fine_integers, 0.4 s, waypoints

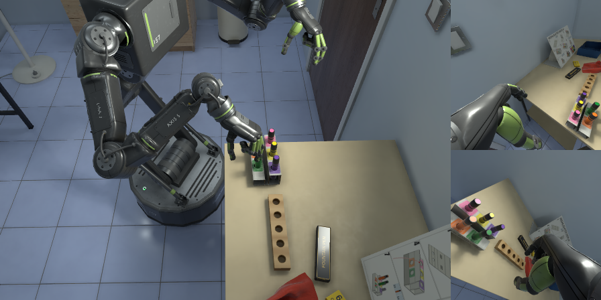R 499 -248 207, 15 -39 -91, 92 38 -1, 32, tips 15 14 125, 15 79 126, 6 43 74, -10 40 66, -21 39 59. L 507 126 276, -1 -43 -90, -100 2 0, 88, tips 15 5 124, 24 -98 125, 6 -98 125, -9 -40 66, -21 -39 60. Base. Camera 710 -725 967, -29 51 -81, 89 46 -3
49888,-24768,20726,15350,23098,-3500,3150,1495,1449,12468,1470,7872,12552,605,4327,7428,-962,4028,6575,-2149,3896,5933,50729,12643,27613,19573,-19894,4411,8790,1491,451,12411,2389,-9843,12514,644,-9836,12547,-945,-3983,6625,-2112,-3862,5985,0,0,0

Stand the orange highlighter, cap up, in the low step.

done
